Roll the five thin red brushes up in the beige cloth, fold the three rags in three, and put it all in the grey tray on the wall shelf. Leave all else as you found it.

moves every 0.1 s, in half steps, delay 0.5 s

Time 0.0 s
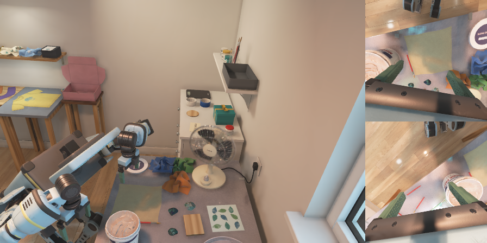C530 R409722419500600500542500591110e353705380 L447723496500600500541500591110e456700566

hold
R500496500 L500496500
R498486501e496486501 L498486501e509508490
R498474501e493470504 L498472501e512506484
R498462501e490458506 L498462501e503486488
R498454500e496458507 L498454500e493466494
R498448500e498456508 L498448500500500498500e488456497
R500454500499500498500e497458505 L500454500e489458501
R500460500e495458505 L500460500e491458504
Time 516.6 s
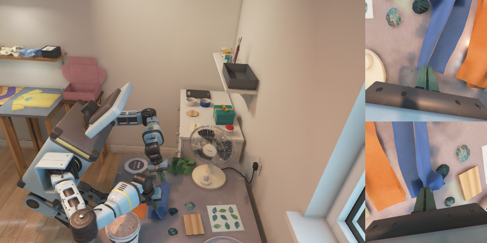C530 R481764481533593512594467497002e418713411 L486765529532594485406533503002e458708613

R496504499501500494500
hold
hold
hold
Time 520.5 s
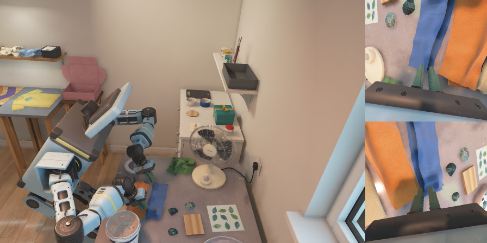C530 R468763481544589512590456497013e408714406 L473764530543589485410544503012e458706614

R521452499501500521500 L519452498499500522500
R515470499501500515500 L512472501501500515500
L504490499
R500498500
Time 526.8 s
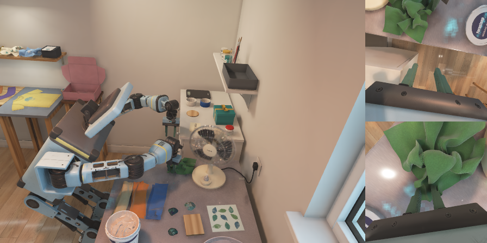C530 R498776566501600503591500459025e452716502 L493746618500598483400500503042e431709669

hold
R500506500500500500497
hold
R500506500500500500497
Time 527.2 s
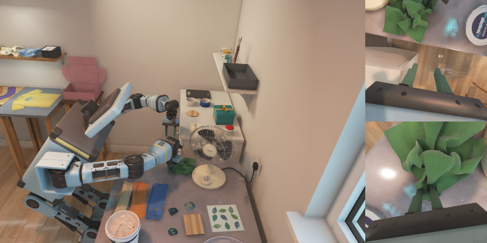C530 R498776566501600503591500459020e452716502 L493746618500598483400500503042e431709669

hold
R500506500500500500497
hold
R500506500500500500497
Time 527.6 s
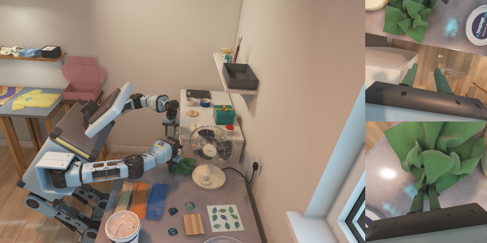C530 R498776566502600503591500459014e452716502 L493746618500598483400500503042e431709669

hold
hold
hold
hold
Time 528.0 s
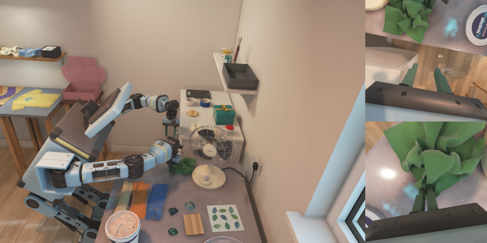C530 R498776566502600503591500459007e452716502 L493746618500598483400500503042e431709669

R497500495502498500497 L503506495
R495492488502496500500 L505512489
R494488484502494500500 L506516483
R492486482502494499505 L505516479e511498490
R492488475502492499500 L508518475502500500500
R490492467502488500500 L510518469504500501500
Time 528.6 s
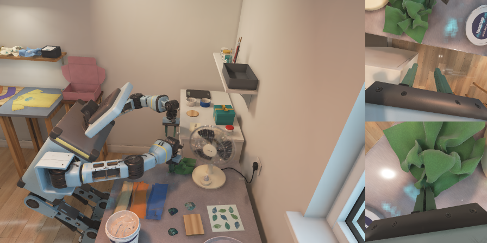C530 R498776566502600503591500459002e452716501 L493746618500598483400500503042e431709669

R489496462504484501500 L511520466504500499500
R487498460504484501500e504492443 L513522464504500499500
R488498458502486500500 L513522464504500499500
R488498458502486500500 L513520464504500499500
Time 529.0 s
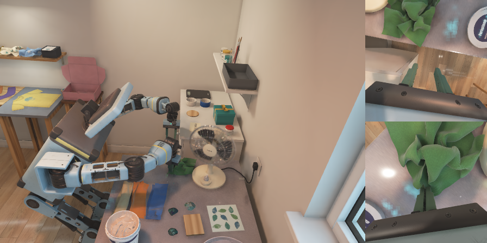C530 R496773563502600505593500463003e454714494 L494749614499599483400500503042e433709666

R488498458502484499500 L513520464506500499500
R486498457502484499500 L513522462
R486498457502486500500 L513522462504500501500
R489498460504486501500 L511520466504500499500
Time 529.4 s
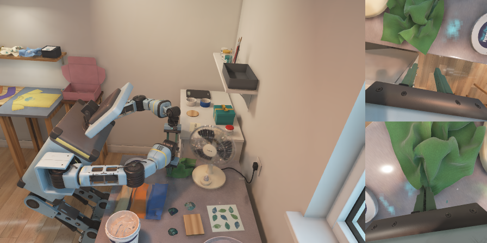C530 R494772554502600507596500473003e455713482 L497754607499599486400500503042e438710661

R494498476 L507512479
hold
R498500501 L500500500500500500500
hold
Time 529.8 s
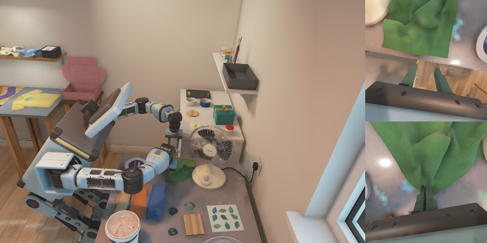C530 R491772545502600509599500484003e454712471 L500758599499599489400500503042e444711654

L500500500
hold
hold
R499498498502496500500 L482506491500494500500
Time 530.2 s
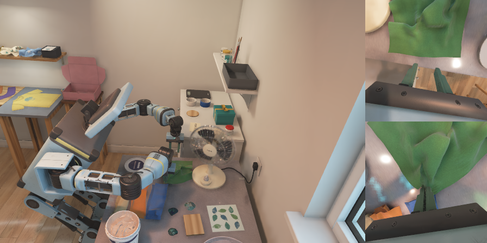C530 R490772541501599511599500489003e454713467 L501760595500600491400500503042e445712652

R497496495506494499500 L464510481502490500500
R498496493508494500500 L456512479502488500500
R498496493508494500500 L456514479502488500500
R497498495508494500500 L458516479502486500500
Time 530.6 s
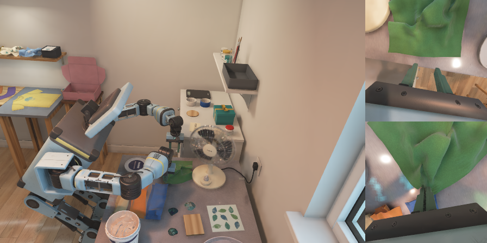C530 R490772541501599511599500489003e454713467 L501760596500600491400500503042e445712652

R496498493508494500500 L461518476502488500500e497500505
R496496493508492500500 L463522474500488500500
R496496491508492500500 L464526472500488500500
R496496493508494500500 L465530473500488500500
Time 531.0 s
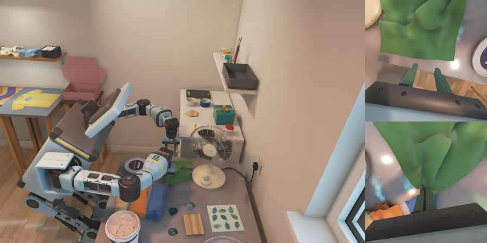C530 R489771540501599516600500494003e453713463 L493763591500600493400500495042e444713654

R496498491508494500500 L470532472501490502500
R497498495506496499500 L482520483501494502500
L493506494500498500500
hold
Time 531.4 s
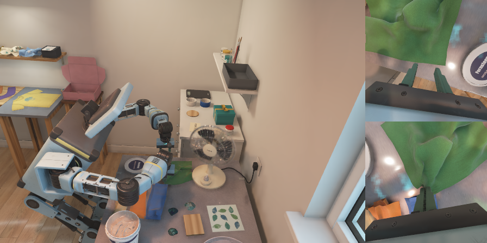C530 R489770538500598522600500499003e452715458 L484767586501600493401500486042e444714655

hold
hold
hold
L498506493500496500500
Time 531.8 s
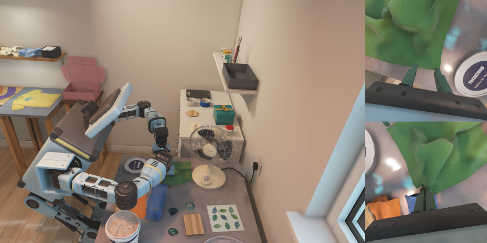C530 R488770537500597526600500502003e451716455 L480772582501600494402500481042e444716653

L493512488500490500500
L489516485502488500500
L491514485502488500500
L494512490
L497512495
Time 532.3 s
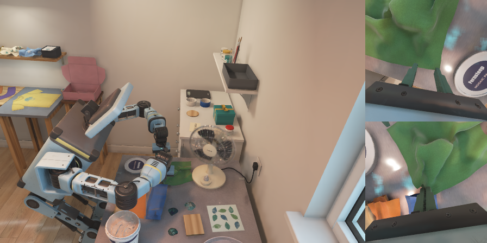C530 R488770537500597526600500502003e451716455 L480772582501600494402500480042e445716653

L499512498
L500512500
hold
hold
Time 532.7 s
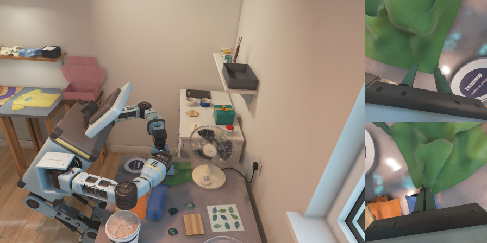C530 R488770537500597526600500501003e451716455 L478775579501600495404500472042e446717651

hold
R500500500 L500506500500500500497
hold
L500506500500500502497
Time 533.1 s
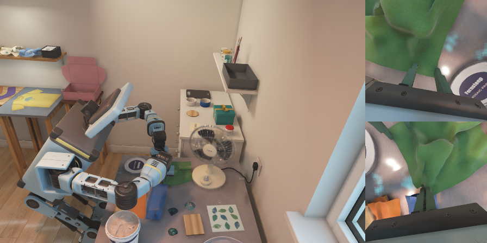C530 R488770537500597526600500502003e451716455 L478776579502600495404500472042e446718651

hold
L498506501500500500497
hold
L500506502500500500497
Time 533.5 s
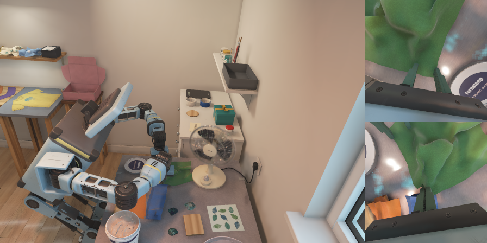C530 R488770537500597526600500501003e451716455 L478776579502600495404500472040e446718651

hold
L500506502500500502497
hold
L500506502500500500497
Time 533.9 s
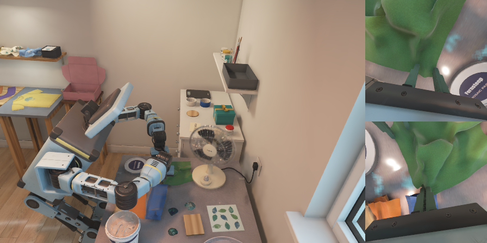C530 R488770537500597526600500501003e451716455 L478776579502600495404500472034e446718651

hold
L498506500500500500497
hold
L500506502501500502497
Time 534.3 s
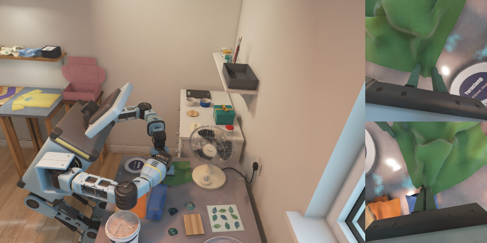C530 R488770537500597526600500501003e451716455 L478776579501600495404500472028e446718651

hold
L500506502500500500497
hold
L498506501500500502497
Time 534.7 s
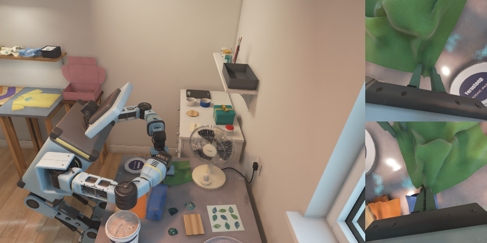C530 R488770537500597526600500501003e451716455 L478776579502600495404501472022e446718651

hold
L500506500500500500497
hold
L500506502500500500497
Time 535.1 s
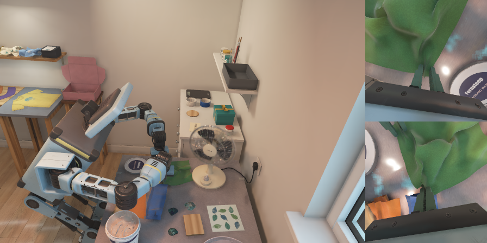C530 R488770537500597526600500501003e451716455 L478776579502600495404501472017e446718651

hold
L500506502500500502497
hold
hold
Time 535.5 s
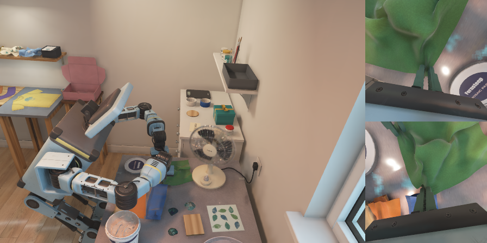C530 R488770537500597526600500502003e451716455 L478776579502600495404500472011e446718651

hold
hold
L498506500500500500508
hold
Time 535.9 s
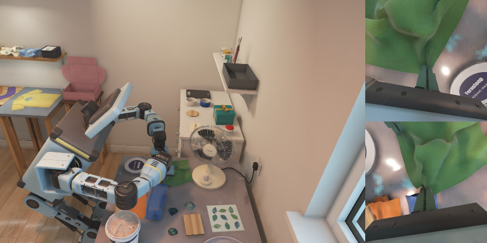C530 R488770537500597526600500501003e451716455 L478776579502600495404500472002e446718651

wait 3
R500496500 L501496506498504501505
R498490500498500500500 L505486512498506501500
R498482501 L511474513496508499500
R499478504496498499500 L513468514495508497500
R503472505498500493500 L516460518496510491500e487476519
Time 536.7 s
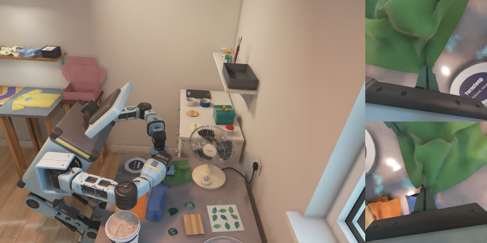C530 R488770537500597526600500502003e451716455 L478776579502600495404500472003e446718651

R504466507498502485500 L519452521496514484500
R506458510497504481500 L523446522495516480500
R507454512497504481500 L527444523495518480500
R509452515496504483500e498460508 L527442523495518480500
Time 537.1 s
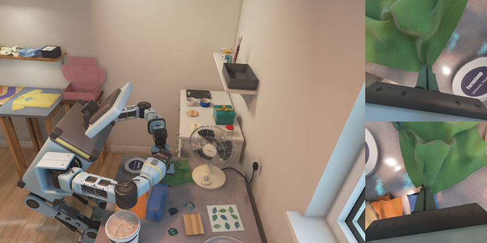C530 R488766537500597524600500502003e451714456 L480772581502600492403500477002e444717654

R509450513497502481500 L530440522495516480500
R514446512498502477500 L530438520497512479500
R519442513498502475500 L533438518498510475500
R523438514498502473500 L535436517499508471500
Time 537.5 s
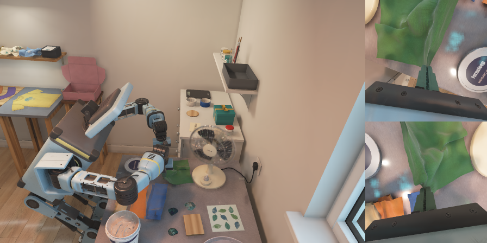C530 R489758539513597522599487500003e451708456 L485761586514598487401512488002e440712660

R524436512499502471500 L535434517499508471500
R524436510497502470500 L536436513499508471500
R525438508497502472500 L534438511498508473500
R525444506498502475500 L533444508498504473500e490482508
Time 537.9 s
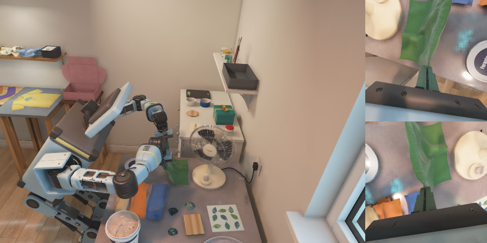C530 R492746542528594520596471498003e450699458 L491748590528594483404528497002e436708664

R528450503500500475500 L530448503500500475500
R529454501500500475500e492476500 L529452501499500477500
R525458500499500477500e492476500 L527458498499500479500
R515474499499500485500 L516474500499500485500
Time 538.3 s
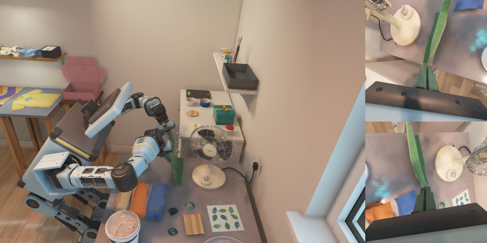C530 R497733544548586517588452497003e449692461 L499734593546586480412548503002e433705667

R506490499 L504490499499500494500
L500500500
hold
hold
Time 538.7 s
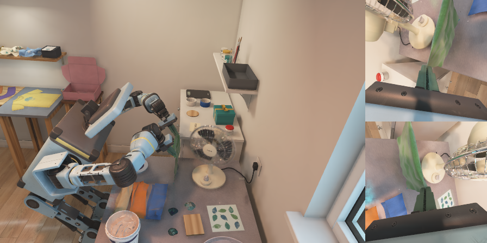C530 R502723545562577517578437497003e448687461 L505723594560577479422562503002e432702667

hold
hold
hold
hold
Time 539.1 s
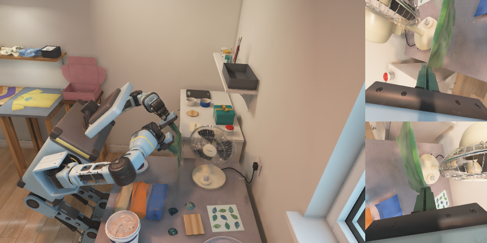C530 R503721545564575517576435497003e447686461 L506722594562575479423564502002e432702667

hold
hold
hold
hold
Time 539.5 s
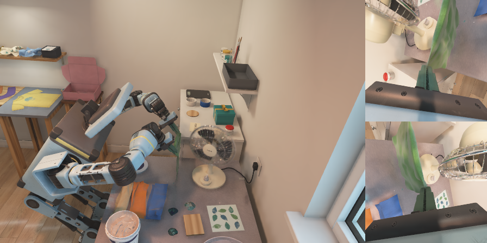C530 R503721545564575517576436497003e447686461 L506722594562575479423564502002e432702667

hold
hold
hold
hold
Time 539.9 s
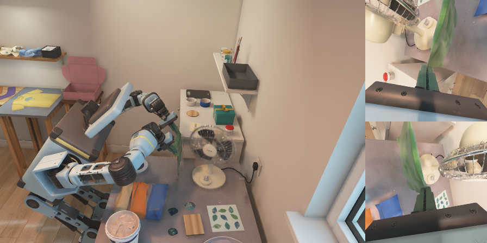C530 R503721545564575517576436497003e447686461 L506722594562575479423564502002e432702667

hold
hold
hold
hold
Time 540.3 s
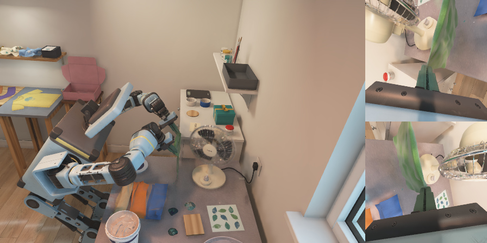C530 R503721545564575517576436497003e447686461 L506722594562575479423564502002e432702667

hold
hold
hold
hold
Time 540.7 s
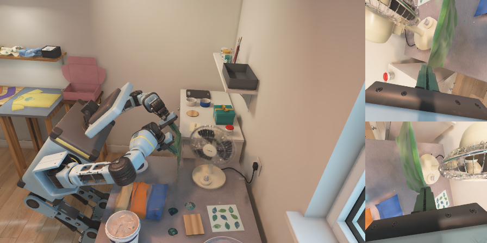C530 R503721545564575517576436497003e447686461 L506722594562575479423564502002e432702667

hold
hold
hold
hold
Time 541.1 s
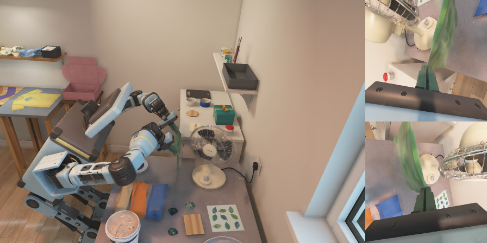C530 R503721545564575517576436497003e447686461 L506722594562575479423564502002e432702667

hold
hold
hold
hold
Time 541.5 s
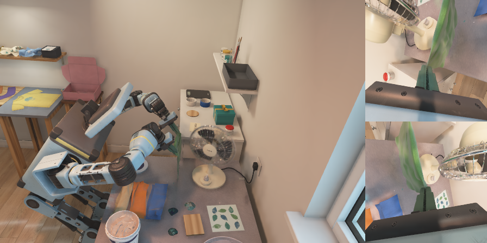C530 R503721545564575517576436497003e447686461 L506722594562575479423564502002e432702667

R531502499499500494500 L531502499500500492500
R563502497499500485500 L563504497500500484500
R577506496498500481500 L577506496498500481500
R565508497500500484500 L565508497500500484500
